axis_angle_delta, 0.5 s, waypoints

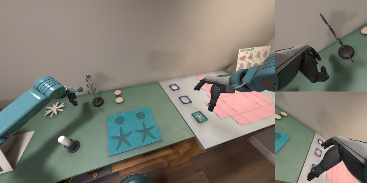R 425 -286 275, 0 0 -100, 100 0 0, 96, tips 15 -12 123, 21 106 124, 4 106 125. L 514 370 143, 0 0 -100, -85 -53 0, 15, tips 17 -26 106, 17 -68 108, 6 -43 74. Base. Head 0 44. Camera 156 0 570, 72 0 -70, 0 -100 0

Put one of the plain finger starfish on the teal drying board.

right position: 0.0 0.0 0.0; thumb: 0.0 0.0 0.0
left position: 1.1 17.8 -5.3; rotation: 0.02 0.00 1.00 20.9; gripper: 1.5; thumb: -0.1 0.0 0.0; index: 0.0 0.0 0.0; middle: 0.0 0.0 0.1
base: 0.0 0.0 0.0
head: -0.2 0.0
